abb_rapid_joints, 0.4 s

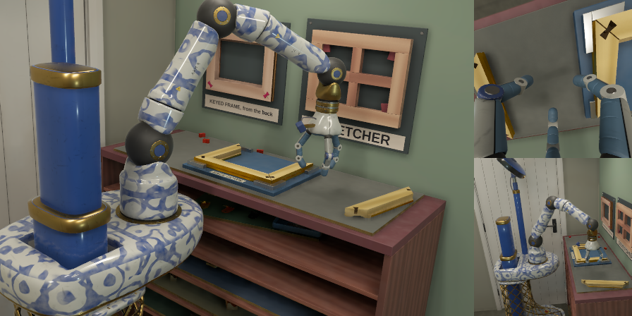R joints 17 24 -20 96 8 63 -86, 443 -251 86, -3 1 -100, 70 72 -1, 72, tips 0 -44 146, 38 22 146, -38 22 146. Torso joints 504. Base. Camera -775 -881 519, 77 57 -30, 61 -79 6
MoveAbsJ [17.2,23.8,-20.5,96.1,8.5,63.3,-85.8], vmax, fine, tool0;
g_MoveTo 72.2;
Set_thumb [0.0,-43.8,146.4];
Set_index [38.3,22.4,146.4];
Set_middle [-38.2,22.0,146.3];
Set_torso [503.8];
Set_base [0.0,0.0,0.0];

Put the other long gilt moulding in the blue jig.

MoveAbsJ [29.8,37.2,-18.3,74.0,11.3,71.0,-114.3], vmax, fine, tool0;
g_MoveTo 72.4;
Set_thumb [0.0,-43.5,146.4];
Set_index [38.6,21.7,146.8];
Set_middle [-38.5,22.3,146.4];
Set_base [-0.1,-0.3,0.0];
